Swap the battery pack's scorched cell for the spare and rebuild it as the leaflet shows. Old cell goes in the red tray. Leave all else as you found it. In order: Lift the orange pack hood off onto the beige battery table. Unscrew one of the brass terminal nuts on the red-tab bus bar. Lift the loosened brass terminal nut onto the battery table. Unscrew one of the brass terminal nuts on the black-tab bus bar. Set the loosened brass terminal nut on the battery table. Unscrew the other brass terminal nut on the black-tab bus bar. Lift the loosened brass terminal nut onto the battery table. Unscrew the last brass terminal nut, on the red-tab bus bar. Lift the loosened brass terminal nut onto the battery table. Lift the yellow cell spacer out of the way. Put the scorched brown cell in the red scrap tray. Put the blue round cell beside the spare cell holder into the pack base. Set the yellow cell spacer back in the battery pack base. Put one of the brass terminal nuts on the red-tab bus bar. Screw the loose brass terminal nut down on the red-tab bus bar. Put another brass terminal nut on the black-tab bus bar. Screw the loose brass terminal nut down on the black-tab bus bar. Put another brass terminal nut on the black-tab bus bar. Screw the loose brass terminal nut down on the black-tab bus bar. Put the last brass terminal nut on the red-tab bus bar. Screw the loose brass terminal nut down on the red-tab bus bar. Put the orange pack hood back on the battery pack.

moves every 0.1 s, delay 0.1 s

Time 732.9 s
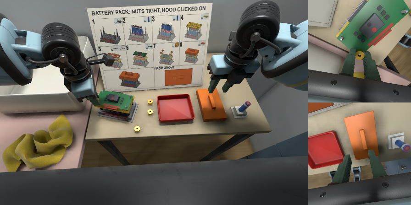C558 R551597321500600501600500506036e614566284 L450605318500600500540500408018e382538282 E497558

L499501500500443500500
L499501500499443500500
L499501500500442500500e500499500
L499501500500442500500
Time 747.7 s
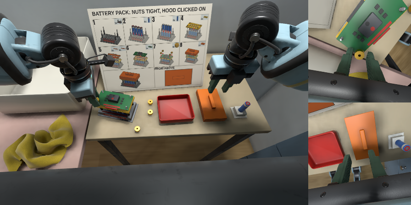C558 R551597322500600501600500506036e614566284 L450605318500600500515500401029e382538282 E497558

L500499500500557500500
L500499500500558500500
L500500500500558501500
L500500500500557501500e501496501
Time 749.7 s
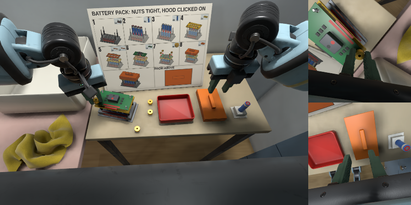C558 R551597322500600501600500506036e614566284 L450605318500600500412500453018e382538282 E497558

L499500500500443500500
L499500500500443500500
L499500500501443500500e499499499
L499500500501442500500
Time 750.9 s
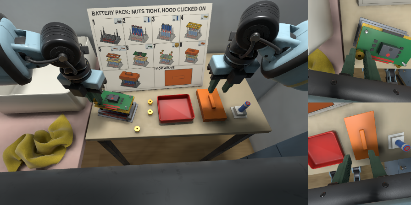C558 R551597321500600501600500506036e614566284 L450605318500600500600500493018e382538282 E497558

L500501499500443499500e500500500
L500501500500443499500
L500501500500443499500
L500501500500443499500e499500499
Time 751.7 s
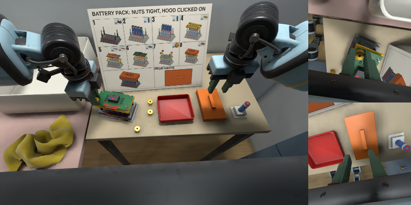C558 R551597322500600501600500506036e614566284 L450605318500600500499500600018e382539282 E497558

hold
hold
L500501500500524500514e500497500
L500501500500548500511
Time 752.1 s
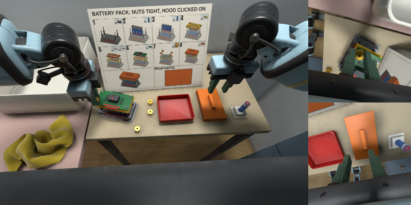C558 R551597322500600501600500506036e614566284 L450605318500600500499500600020e382539282 E497558

L500500500500557500500
L500499500500557500500
L500499500500557501500e500497500
L500500500500558501500
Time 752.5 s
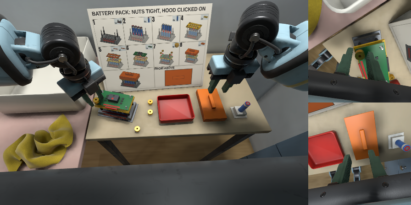C558 R551597322500600501600500506036e614566284 L450605318500600500574500567029e382539282 E497558

L501500500500558500500
L500500500500557500500e500499500
L500500500500557501500
L500500500500557501500
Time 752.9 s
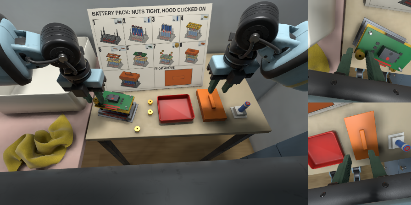C558 R551597322500600501600500506036e614566284 L450605318500600500599500488029e382538282 E497558

L500500500500558500500e500498500
L500500500500558500500
L500499500500557500500
L500500500500557501500
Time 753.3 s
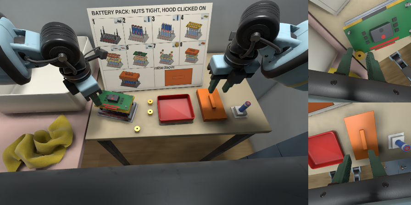C558 R551597321500600501600500506036e614566284 L450605318500600500554500416029e382537282 E497558

L500501500500557501500e500498500
L500500500500557500500
L500499500500557500500
L500501500500558501500e500499500
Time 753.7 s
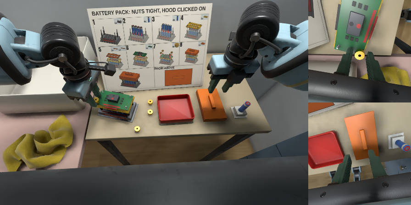C558 R551597322500600501600500506036e614566284 L450605318500600500472500404029e382537282 E497558

L500500500500558501500
L500500500500557501500
L500500500499557500500
L500500500499557500500e500497500
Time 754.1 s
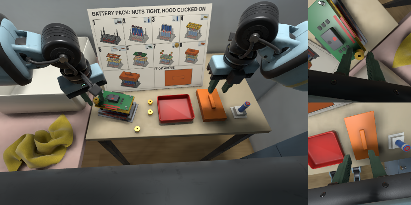C558 R551597322500600501600500506036e614566284 L450605318500600500409500460029e382538282 E497558

L500500500500557501500
L500500500501557501500
L500500500500557500500
L499500500500553500484e499498499
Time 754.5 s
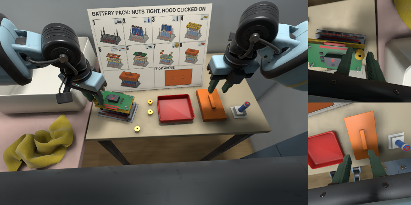C558 R551597322500600501600500506036e614566284 L450605318500600500410500543029e382537282 E497558

L500500500500532500500
L500500500500506501500
L500500501500476500500
L500500500500454500500
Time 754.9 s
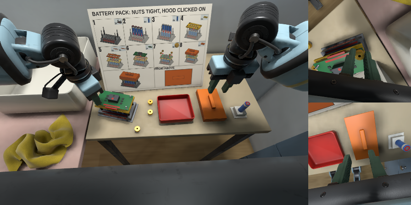C558 R551597322500600501600500506036e614566284 L450605318500600500428500569018e382537282 E497558

L500500500500444500493e501500501
L500500501500443499504
L500500501500443499500
L500500501500443499500e500499500
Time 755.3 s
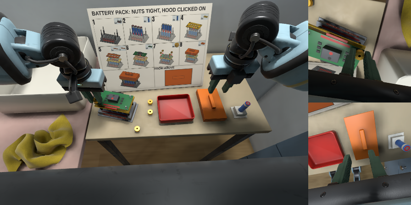C558 R551597321500600501600500506036e614566284 L450605318500600500400500494018e382537282 E497558

L500500501500443500500
L499500501501443500500
L499500501501442499500
L499500500500443499500e501499500
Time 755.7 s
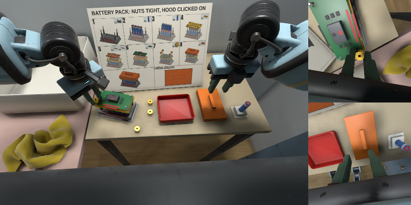C558 R551597321500600501600500506036e614566284 L450605318500600500439500421018e382537282 E497558

L499500500500443500500
L499500500500443500500
L499500500500443500500e500500500
L499500500500443500500
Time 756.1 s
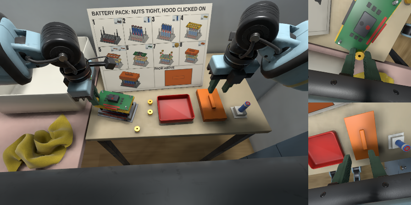C558 R551597322500600501600500506036e613566284 L450605318500600500521500402018e382538282 E497558

L499500500500443500500
L499500500500442500500e500499500
L499501499500442500500
L499501499500443500500
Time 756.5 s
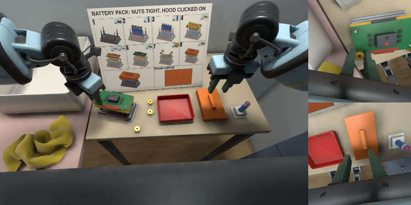C558 R551597322500600501600500506036e614566284 L450605318500600500588500452018e382538282 E497558

L500501499500443499500e499500499
L500501499500443499500
L500501499500443500500
L500501500500443500500e501500501
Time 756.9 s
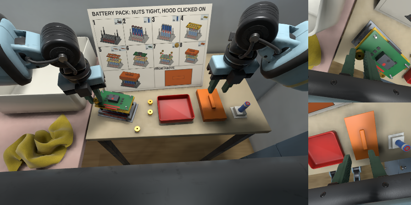C558 R551597322500600501600500506036e614566284 L450605318500600500593499536018e382538282 E497558

L500501500500443499500
L500501499500443499500
L500501499499443499500e500500500
L501500500499447499500
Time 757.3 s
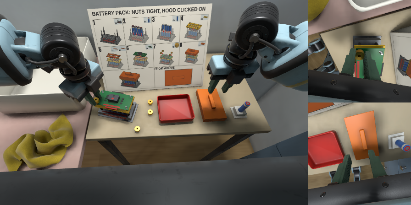C558 R551597322500600501600500506036e614566284 L450605318500600501534499594018e382539282 E497558

L501499500500467500500
L500498500
L500498500500498500500
hold
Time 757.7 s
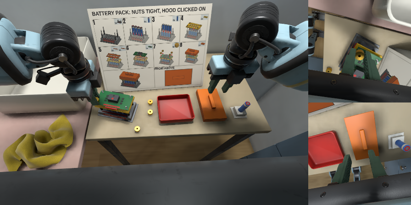C558 R551597322500600501600500506036e614566284 L450605318500600500495500600018e382538282 E497558

hold
L500494500
L501489500500503500500
L507487498500513500500
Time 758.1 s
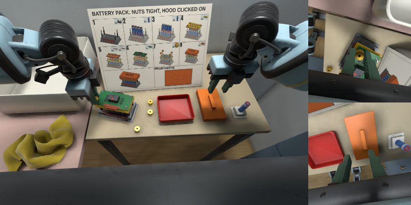C558 R551597322500600501600500506036e614566284 L450603318500600500494500600018e382538282 E497558

L515488495500526500500
L522493493500539501500e514494511
L527498492500548501500e519495514
L530500492500552500500e519500514
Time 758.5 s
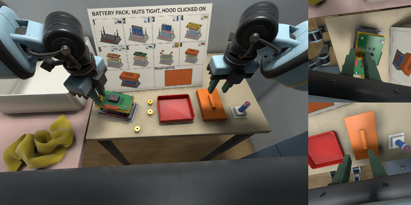C558 R551597322500600501600500506036e614566284 L457599316500600500539500592018e386535284 E497558

L530500492500554500500e521501514
L529500491500554500500e521500513
L530499491500553500500e523499513
L530501491500553500500e525501513
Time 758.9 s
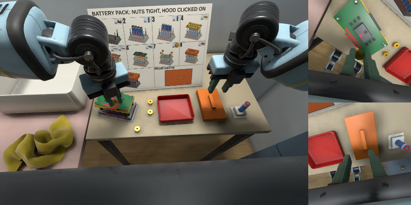C558 R551597322500600501600500506036e614566284 L471599312500600500594500535018e395535290 E497558

L529501492500553500500e525502512
L529500491500553500500e525501511
L529500491500553500500e526501510
L530500492500553500500e526500509
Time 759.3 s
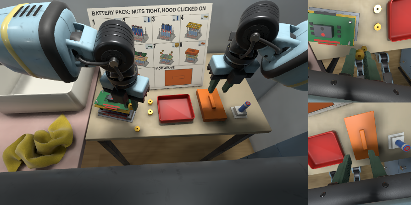C558 R551597321500600501600500506036e614566284 L484599307500600500590500457018e406535296 E497558

L528503492500553500500
L520515494500550500500
L512528497500547500500
L506540498500545500500
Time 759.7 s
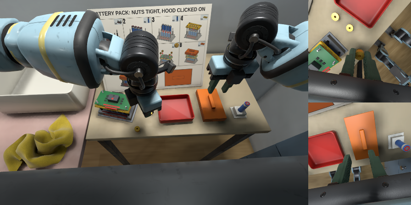C558 R551598322500600501600500506036e613566284 L494604305500600500535500406018e416538299 E497558

L502545499500541500500
L500540500500533500500
L500530501500523500500
L500518501501512500500
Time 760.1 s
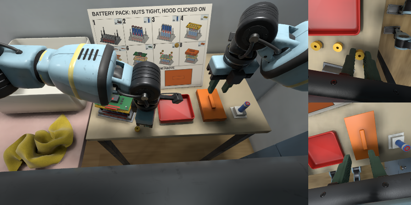C558 R551597322500600501600500506036e614566284 L495621304500600500480500402018e419548299 E497558

L500509500
hold
hold
L499502499499500500500
hold
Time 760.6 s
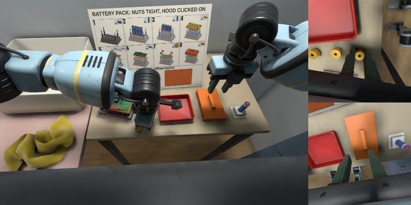C558 R551597322500600501600500506036e614566284 L495625305500600501473501404018e420550300 E497558

hold
L500500500500500500500
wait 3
L500500500500500500515
L500500500500500500509
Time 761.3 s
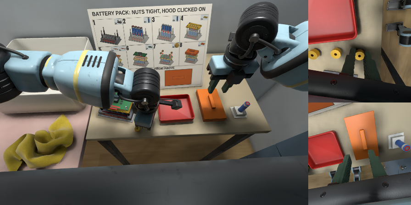C558 R551597322500600501600500506036e614566284 L495624304500600500473500404018e419550299 E497558

hold
hold
L500500500500500500505
L500498500
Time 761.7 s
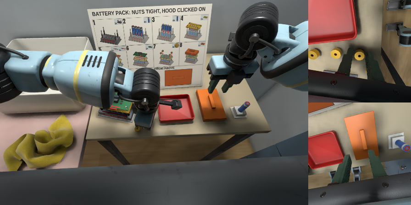C558 R551597322500600501600500506036e614566284 L495624304500600500473500404027e419550299 E497558

L499495500
L499484500500505500500
L500470499500513500505
L500458499500523501500
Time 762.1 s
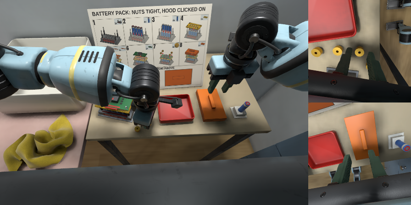C558 R551597322500600501600500506036e614566284 L495619304500600500467500406037e419548299 E497558

L498452501500531501525
L489460507500521500500
L477474514499502500537
L466488522499484500500
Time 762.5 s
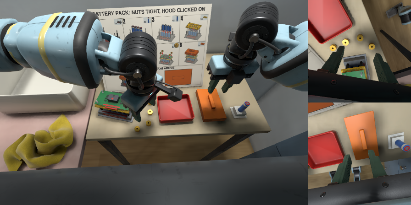C558 R551597322500600501600500506036e613566284 L491602307500600501439501421069e415538299 E497558

L459497527500473500500
L462501525500472500500
L472502518500478500500e480497491
L485501510500488500500
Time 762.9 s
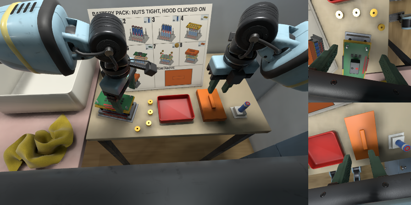C558 R551597322500600501600500506036e614566284 L476600317500600500471500404088e403537295 E497558

L495500504
hold
hold
L500505500
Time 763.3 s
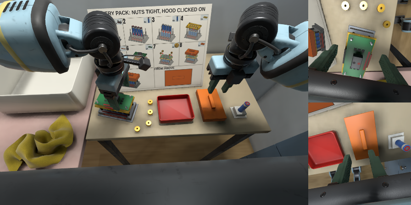C558 R551598322500600501600500506036e614567284 L473600319500600500477500403088e400536293 E497558

L501510500
L501515500
L501519500
L500521500
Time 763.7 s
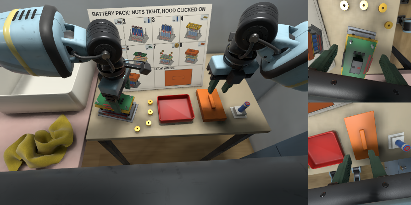C558 R551598322500600501600500506036e614567284 L473605319500600500477500403088e400538294 E497558

L500520500
L500515500
L500509500500499500473
hold
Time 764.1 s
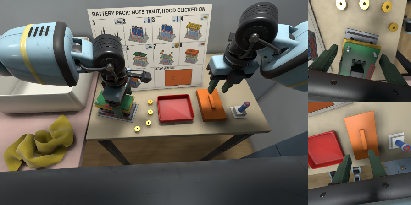C558 R551598322500600501600500506036e614566284 L473613319500600500477500403087e401542294 E497558

L500501500
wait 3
L500498500
L500494500
L500490500
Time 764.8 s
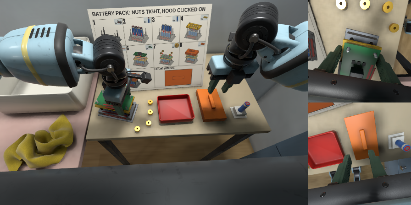C558 R551598322500600501600500506036e614567284 L473613319500600500478500402069e401543294 E497558

L500487500
L500485500
L500483500
L500481500
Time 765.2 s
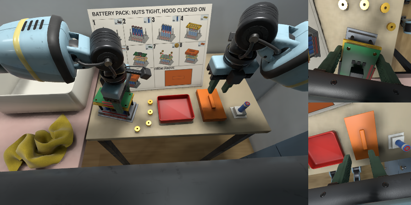C558 R551598322500600501600500506036e614566284 L473608319500600500478500402069e400540294 E497558

L500478500
L500480500
L500485499
L500492500
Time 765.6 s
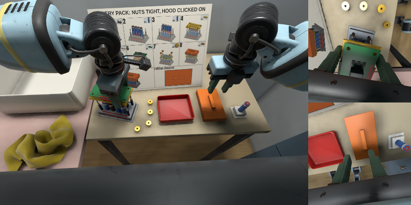C558 R551598322500600501600500506036e614566284 L473600319500600500478500402069e400536293 E497558

hold
hold
hold
R493499500502499501503e499495503 L496499502
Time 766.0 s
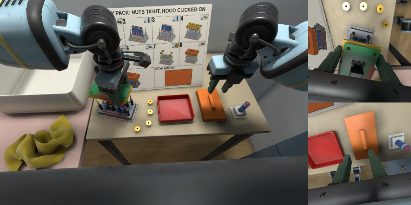C558 R551598322500600501600500506036e614566284 L473598319500600500478500402069e400535293 E497558

R484499500503497502496e498490506 L491498505
R472498499506495503500e494487510 L484496509
R461497499509493505494e487492513 L477494512e487494492
R451497499511491506500e479500515 L471493516
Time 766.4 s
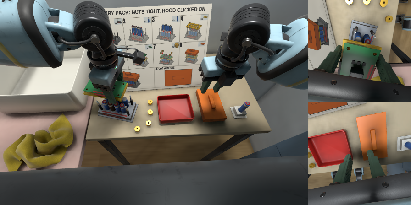C558 R542597321497600507599503511031e612563286 L468597321500600500478500403069e397535292 E497558

R444496498512489507500 L468492518
R440495498513489507500 L466493518
R440496499513489507496 L465493519
R440495499514489506500 L466492519
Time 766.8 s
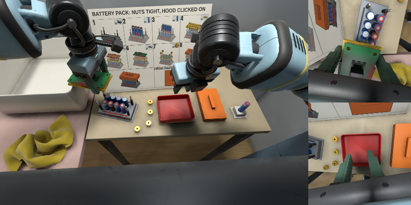C558 R518595321485596524596508528027e601564294 L454594329501600499478500403069e390534287 E497558

R441495498514490506500 L466492519501500501500
R441495498514490506500 L466492518
R441495498515490505497 L467492518
R441495498516491504507 L472494515
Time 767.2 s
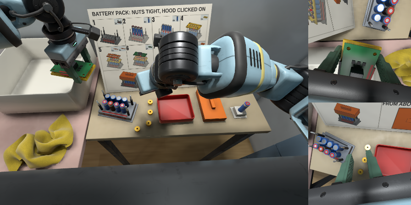C558 R492593320472587540589509544024e583567300 L439591338500600500478500403069e384533283 E497558

R442496498515491504500e458498507 L479495512
R449500498514492504500e464499503 L486496508
R457505498512493503500 L492497504
R469512499508495502500 L497499502
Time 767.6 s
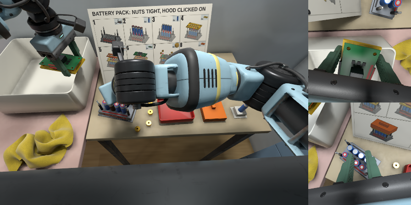C558 R468592320461575553583502556024e565567303 L431589343500600500478500403069e383533282 E497558

R481517500505497502500
R492517501
R498514500501499500500
R500507500
